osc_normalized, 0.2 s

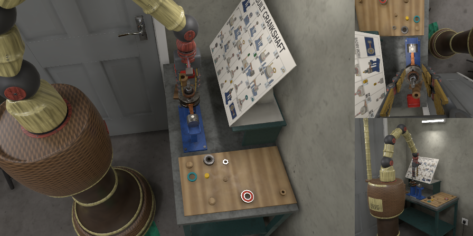R 566 -57 296, -1 -1 -100, -96 28 0, 50. Base. Camera 302 -709 1096, 17 55 -82, 92 -39 -7

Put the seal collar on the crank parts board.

[0.090, 0.209, -0.007, 0.000, 0.000, 0.000, 0.24, 0.000, 0.000, 0.000]
